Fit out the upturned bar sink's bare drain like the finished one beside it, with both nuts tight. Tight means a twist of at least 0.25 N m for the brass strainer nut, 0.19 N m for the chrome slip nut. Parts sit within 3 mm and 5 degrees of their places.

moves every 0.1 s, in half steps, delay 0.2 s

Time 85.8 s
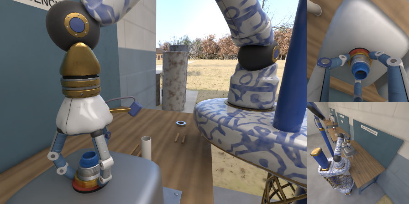C516 R469553316500600501474501403057t500468647i536519646m468518646e528445348

Rt500499500i501501500m499500500
Rt500498500i501502500m499501500
Rt500498500i501502500m498501500
Rt500492500i504504500m495503500
Rt500492500i504503500m496502500
Rm498501500
Ri500500501
R500496500500502500500i498499501
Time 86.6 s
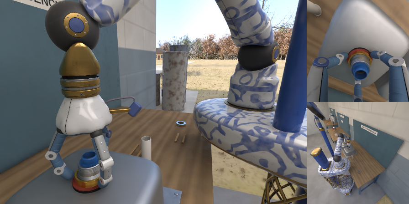C516 R469553316500600501474501403068t500460647i539522646m465520646e528445348

R497482501500506500500i496498500
R496464500500512500500i496498500
R497444501500520500500
R503430508498526499500t500504500i498499500m503498500
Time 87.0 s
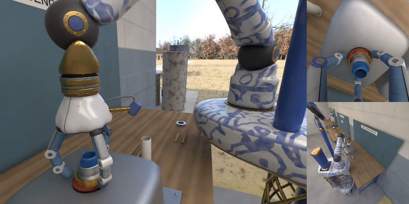C516 R468551316500600501471501404067t500460647i537521647m465520646e529444349

R518428531498532499500t500505500i496498500m504498500
R530438560500538500500t500505500i496498500m504498500
R543470583500540500500t500505500i496498500m504498500
R550504595501540498500t500504500i496498500m504498500
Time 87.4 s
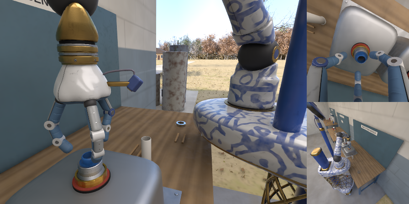C516 R471536322499600500449500414058t500464647i533519647m468519647e536435354

R550528600501540498500t500501500i499499500m501499500
R549540597501540498500t500505498i493496498m506496498
R549546594501542498500t500501500i498499500m501499500e517484520
R547548589500540500500i499500500
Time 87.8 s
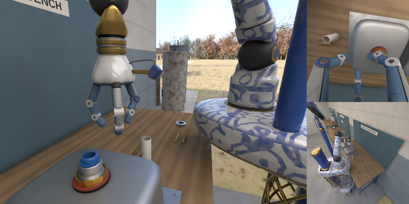C516 R482540342500600500426500432050t500468646i529517646m471516646e543427362

R541544579500536500500t500496501i504502501m497502501
R535538567501532498500t500499500i501500500m499500500
R527530549501524498500i499499500
R517522533500518500500m501500500
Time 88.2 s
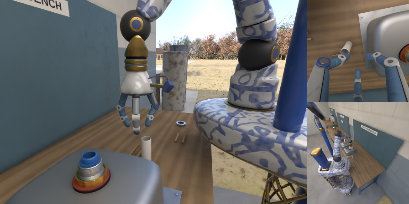C516 R491549358500600499411500454051t500467647i529517646m471516646e544426366

R509510518
hold
hold
hold
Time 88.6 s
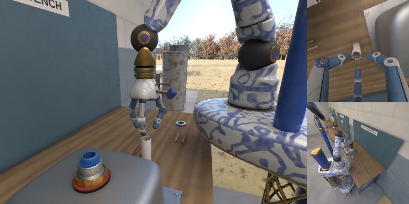C516 R493552363500600499408499462048t500468646i527516646m472516646e544426367

hold
R500514500
R501532503503500499500
R501550503
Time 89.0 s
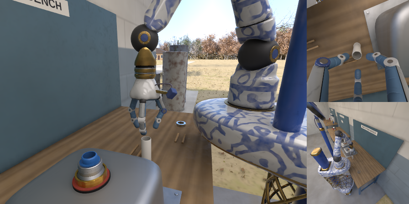C516 R493552363500600499408499461048t500468646i527516646m472516646e543426367

R501560503
R501568503
R502570501
R500564500
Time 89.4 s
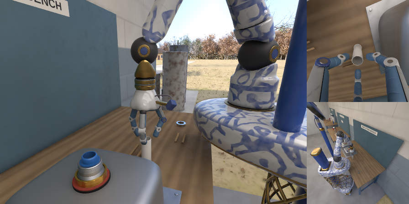C516 R493565364501600501408501461048t500468646i527516646m472516646e534432365

R500554500
R500540500
R500526500
R502512501
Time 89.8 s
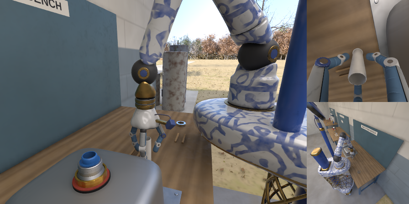C516 R493577363500600501408501461048t500468646i527516646m472516646e525440364

R502504501
hold
Rt500502500i498499500m502499500
Rt500504500i496498500m504498500
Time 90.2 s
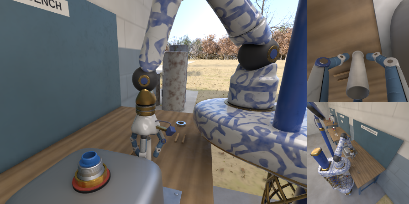C516 R493579364500600501408500461046t500469646i527515646m473516646e524441364

Rt500504500m504498500
Rt500504500i496498500m504498500
R500500500t500504500i496498500m504497500
Rt500504500
Rt500504500i496498500m504497500
